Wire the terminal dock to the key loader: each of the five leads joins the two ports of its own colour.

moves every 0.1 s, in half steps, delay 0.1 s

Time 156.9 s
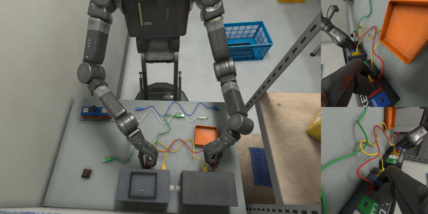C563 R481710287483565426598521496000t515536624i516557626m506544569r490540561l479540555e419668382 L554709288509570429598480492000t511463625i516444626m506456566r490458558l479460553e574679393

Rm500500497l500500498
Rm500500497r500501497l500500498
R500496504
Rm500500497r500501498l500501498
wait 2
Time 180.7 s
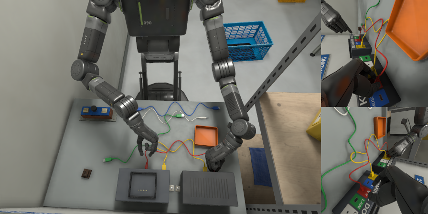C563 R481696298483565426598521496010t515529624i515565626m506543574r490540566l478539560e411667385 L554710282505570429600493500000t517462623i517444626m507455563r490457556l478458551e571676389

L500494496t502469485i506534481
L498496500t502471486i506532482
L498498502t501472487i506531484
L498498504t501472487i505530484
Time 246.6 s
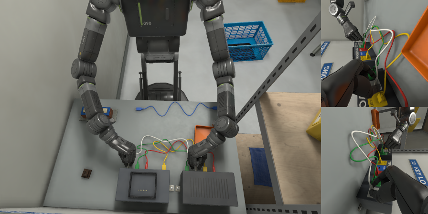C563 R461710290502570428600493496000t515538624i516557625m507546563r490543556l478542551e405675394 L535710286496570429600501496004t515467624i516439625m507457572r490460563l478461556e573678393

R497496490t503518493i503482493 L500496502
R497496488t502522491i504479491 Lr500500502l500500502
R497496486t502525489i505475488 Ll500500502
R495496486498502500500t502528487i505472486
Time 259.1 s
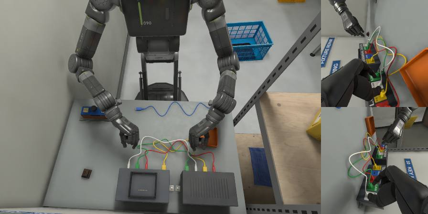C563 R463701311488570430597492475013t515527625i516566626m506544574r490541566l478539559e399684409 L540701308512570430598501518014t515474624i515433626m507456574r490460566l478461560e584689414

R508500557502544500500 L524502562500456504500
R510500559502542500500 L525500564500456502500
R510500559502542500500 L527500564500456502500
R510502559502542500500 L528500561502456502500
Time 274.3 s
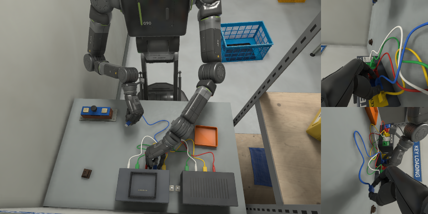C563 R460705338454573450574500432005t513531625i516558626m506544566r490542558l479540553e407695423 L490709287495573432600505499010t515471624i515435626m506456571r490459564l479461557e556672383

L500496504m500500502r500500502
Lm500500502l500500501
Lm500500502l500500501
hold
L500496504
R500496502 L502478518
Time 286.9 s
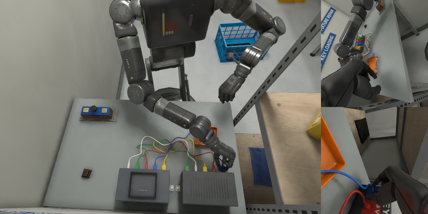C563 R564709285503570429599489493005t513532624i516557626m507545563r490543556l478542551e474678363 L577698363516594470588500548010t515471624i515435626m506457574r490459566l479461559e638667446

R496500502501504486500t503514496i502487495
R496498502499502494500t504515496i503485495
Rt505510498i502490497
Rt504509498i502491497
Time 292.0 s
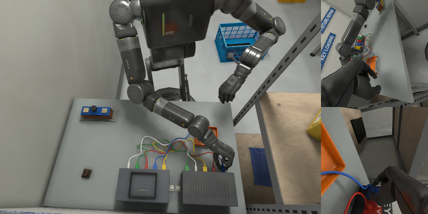C563 R564709285505570429599485492006t513531625i516558626m507545563r490543556l478542551e474680364 L577698363516594470588500548010t515471624i515435626m506457574r490459566l479461559e638667446

hold
R498498500
hold
R500496500
hold
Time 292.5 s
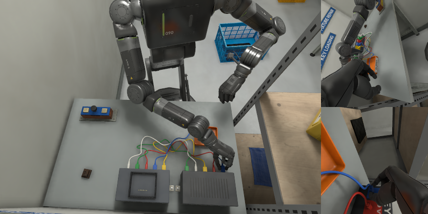C563 R564709285505570429599485492006t513531625i516558626m507545564r490543557l478542552e474679364 L577698363516594470588500548010t515471624i515435626m506457574r490459566l479461559e638667446

R500498500
R498500500
R494500501
R494498501
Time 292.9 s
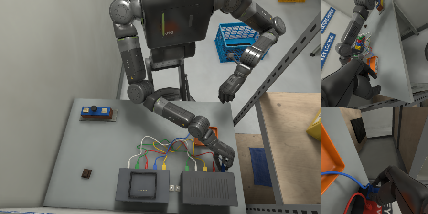C563 R564709285505570429599485492006t513531625i516558626m507545564r490543557l478542552e474679364 L577698363516594470588500548010t515471624i515435626m506457574r490459566l479461559e638667446

R496496498
hold
R500496498
R500498498
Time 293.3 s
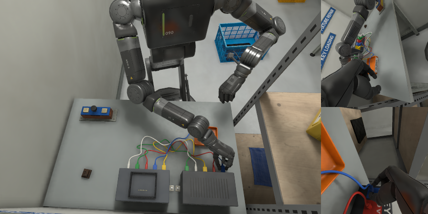C563 R564709285505570429599485492006t513531625i516558626m507545564r490543557l478542552e474679364 L577698363516594470587500548010t515471624i515435626m506457574r490459566l479461559e638667446

hold
R498500498
R498500496t502512497i501490497
Rt502514496i502488496m500500499r500500499
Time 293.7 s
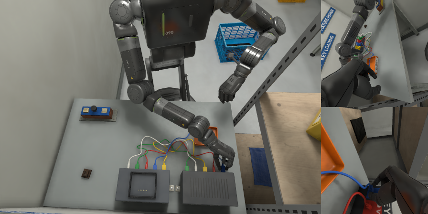C563 R564709285505570429599485492006t514531625i516558626m507545564r490543557l478542552e474679364 L577698363516594470588500548010t515471624i515435626m506457574r490459566l479461559e638667446

Rt502515495i502486495l500500499
Rt502517495i503484494
Rt502518494i503482493
hold
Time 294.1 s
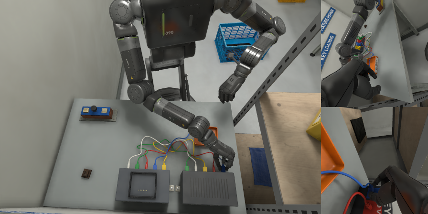C563 R564709285505570429599485492005t514532624i516558626m507545563r490543556l478542551e474679364 L577698363516594470588500548010t515471624i515435626m506457574r490459566l479461559e638667446

Rt502522492i503478490
R496498498t504533486i506468483m500500501l501500501
R496498498t505536483i505465480
R498498498m499500500
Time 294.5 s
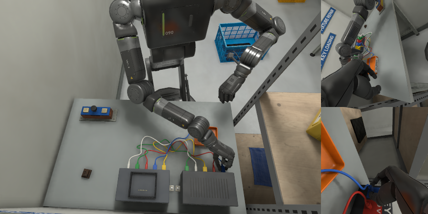C563 R564709285505570429599485492003t512533624i519557626m507545563r490543556l478542551e474679364 L577698363516594470588500548010t515471624i515435626m506457574r490459566l479461559e638667446

R497498494t509536483m500500499
R497498492
R495498490
hold
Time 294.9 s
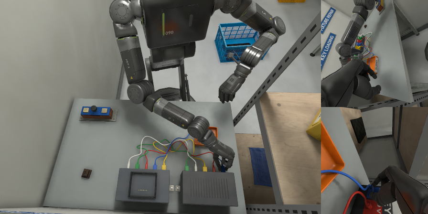C563 R564709285505570429599485492003t512532624i517557625m507545563r490543556l478542551e474679364 L577698363516594470587500548010t515471624i515435626m506457574r490459566l479461559e638667446

R495500492498500500500
hold
hold
hold
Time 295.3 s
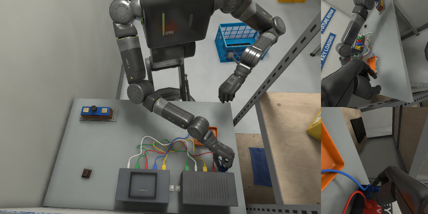C563 R564709284505570429599485492004t512532624i517557625m507545563r490543556l478542551e474679364 L577698363516594470588500548010t515471624i515435626m506457574r490459566l479461559e638667446

R498498496t508532487i505471485l500500499
R498498500t508528489i504474488
R498498504t508525490i504476489
R499498508t507524491i503478490
R499498510t507519494i503482493
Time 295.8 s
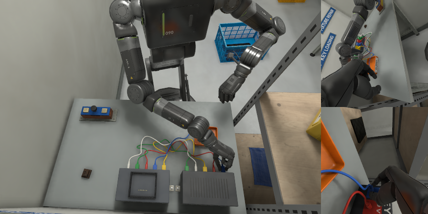C563 R564709285505570429599485492004t513532624i516558626m507545563r490543556l478542551e474679364 L577698363516594470588500548010t515471624i515435626m506457574r490459566l479461559e638667445

R499496512t507516495i502485494
R499496512t506517495i500483493
Rt507519494i501481492
Rt504517495i502484494
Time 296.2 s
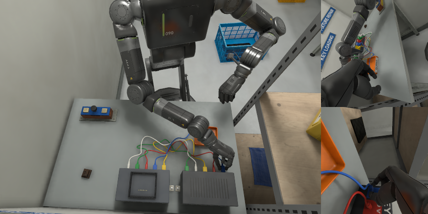C563 R564709286505570429599485492005t516531625i516558626m507545562r490543556l478542551e474680365 L577698363516594470588500548010t515471624i515435626m506457574r490459566l479461559e638667446

Rt502512497i502490497
Rt500510497i501492497
hold
Ri501491497m500500501l500500501
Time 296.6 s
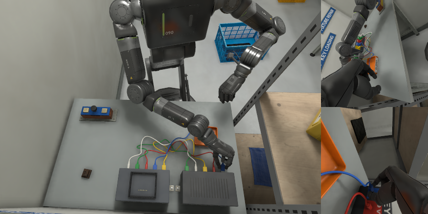C563 R564709286505570429599485492005t517531625i516559626m507545562r490543556l478542551e474680365 L577698363516594470588500548010t515471624i515435626m506457574r490459566l479461559e638667446

R498498502499498506500
R498498502497494512500
R500498502496492517500t500509498
R500498500496492517500
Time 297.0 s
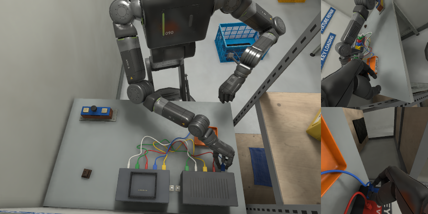C563 R564709286503569428599490495005t516532625i516559626m507545563r490543556l478542551e474678363 L577698363516594470588500548010t515471624i515435626m506457574r490459566l479461559e638667446

R498498500497496510500
hold
hold
hold
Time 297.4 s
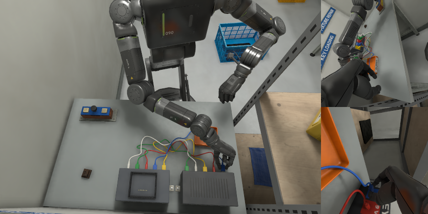C563 R564709286501568427600496497005t515531625i516559626m507545563r490543556l478542551e474677362 L577698363516594470588500548010t515471624i515435626m506457574r490459566l479461559e638667446

hold
R500498498
R500498496
R500496496
R498496496t500509497r499500501
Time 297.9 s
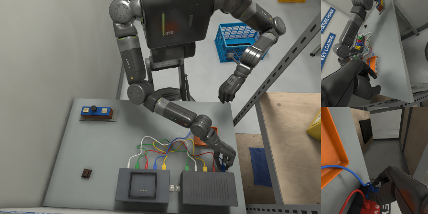C563 R564709285501568427600496497005t515531625i516559626m507545563r490543556l478542551e475677362 L577698363516594470588500548010t515471624i515435626m506457574r490459566l479461559e638667446

hold
R498498496
R498498498
hold
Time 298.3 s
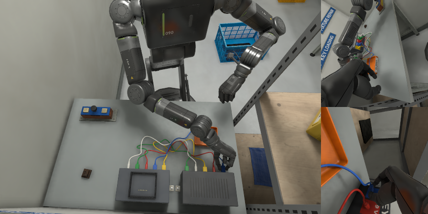C563 R564709285501568427600496497005t515531624i516559626m507545563r489543557l478542552e475676362 L577698363516594470588500548010t515471624i515435626m506457574r490459566l479461559e638667446

Rt499511497i502488496r500500499
Rt499509498i502490497
hold
Rt500512497i502488496
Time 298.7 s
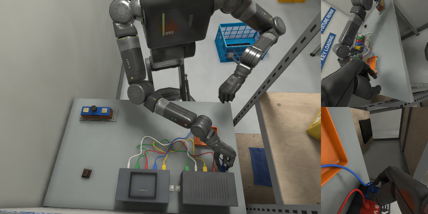C563 R564709285501568427600496497005t514531624i516558626m507545563r490543556l478542551e475677362 L577698363516594470588500548010t515471624i515435626m506457574r490459566l479461559e638667446

R498500498t500514496i502486495
R498500498500500498500t500515495i502485494
R496500498499500492500t500517495i502483494m500500499
R496500498499500488500t501519494i503482493
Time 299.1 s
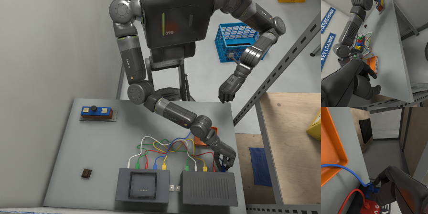C563 R564709285502568427600494497005t514531624i516558625m507545563r490543556l478542551e475677362 L577698363516594470588500548010t515471624i515435626m506457574r490459566l479461559e638667446

R496500498499500486500l501500499
R498498498499500494500
R500498498501498508500
R502498498500498518500
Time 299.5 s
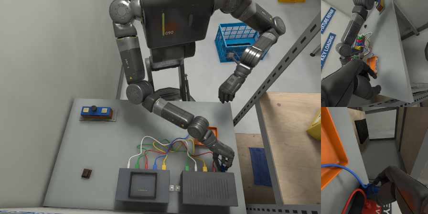C563 R564709285504568427600491497004t513532624i518558626m507545562r490543556l478542551e474678363 L577698363516594470588500548010t515471624i515435626m506457574r490459566l479461559e638667446

R502498498500500520500
hold
R500498496500500496500
R498498496499500488500
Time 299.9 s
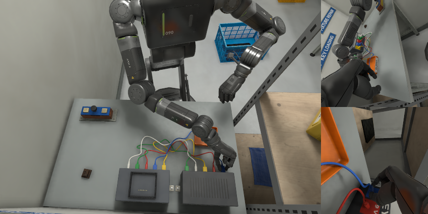C563 R564709285499568427600499497004t513532624i518558626m507545562r490543556l478542551e476676361 L577698363516594470588500548010t515471624i515435626m506457574r490459566l479461559e638667446

R496498496499500488500t503518495
R498498496499500492500
hold
hold
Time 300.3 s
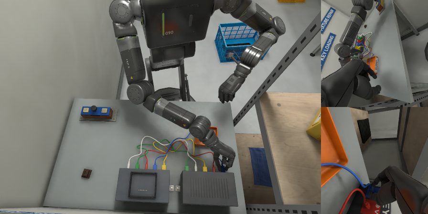C563 R564709284503568426600493497005t514531625i518558626m507545562r490543556l478542551e474677362 L577698363516594470588500548010t515471624i515435626m506457574r490459566l479461559e638667446

hold
R498498504
R497498510
R498496520
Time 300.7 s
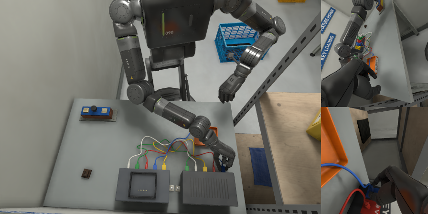C563 R564709285503567426600493497005t513532625i518558626m507545562r490543556l478542551e474678363 L577698363516594470588500548010t515471624i515435626m506457574r490459566l479461559e638667446

R501496528t504517495i501484494
R501496532t505519494i501482493
R499496526t505513496i501487495
Rt503509497i501491497
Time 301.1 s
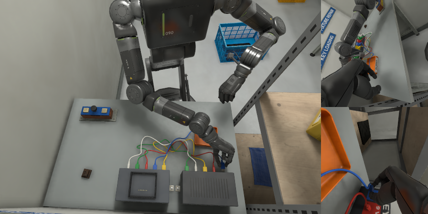C563 R564709290503567426600492497005t514531625i516558626m507545562r490543556l478542551e473680365 L577698363516594470588500548010t515471624i515435626m506457574r490459566l479461559e638667446

Rm500500501
Rl500500501
hold
R498498502
R500498498
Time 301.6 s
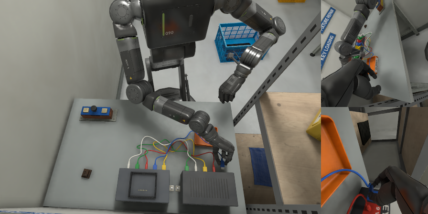C563 R564709290503568426600492497006t515531624i516558626m507545563r490543556l478542551e472681365 L577698363516594470588500548010t515471624i515435626m506457574r490459566l479461559e638667446

R499500494496500498500
R501500486494502499500
R498502484492502497500
R498500482
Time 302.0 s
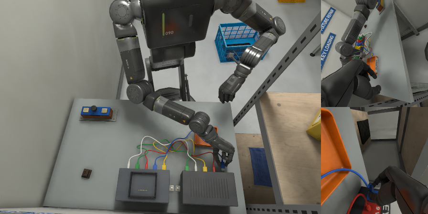C563 R565709288503565424600492497006t515531624i516558626m507545563r490543556l478542551e473681365 L577698363516594470588500548010t515471624i515435626m506457574r490459566l479461559e638667446

R496500484496502498500
R497498486
R499498490
R497496492t500510498
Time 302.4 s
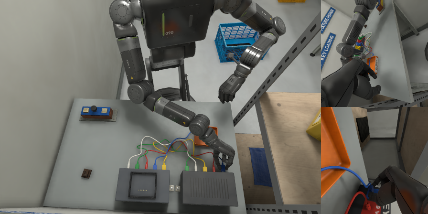C563 R564709285503564423600491496006t515531624i516558626m507545563r490543556l478542551e474680365 L577698363516594470588500548010t515471624i515435626m506457574r490459566l479461559e638667446

R496496496
R496496496
R500498496t501512497i502490497
R501500494t501514496i502488496
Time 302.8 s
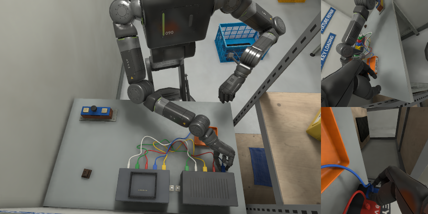C563 R564709285503564423599491496006t514531625i516558626m507545563r490543556l478542551e474679364 L577698363516594470588500548010t515471624i515435626m506457574r490459566l479461559e638667446

R500500496t501515495i503486495
R496498496t501517495i503484494
R496498496t501518494i503483493
Rt501519494i502482493m500500499
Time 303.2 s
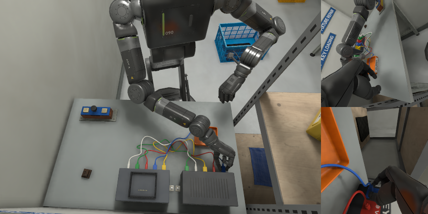C563 R564709284503564423599491496005t515531624i518558626m507545563r490543556l478542551e475679364 L577698363516594470588500548010t515471624i515435626m506457574r490459566l479461559e638667446

R498500496l500500499
R498498496
hold
hold
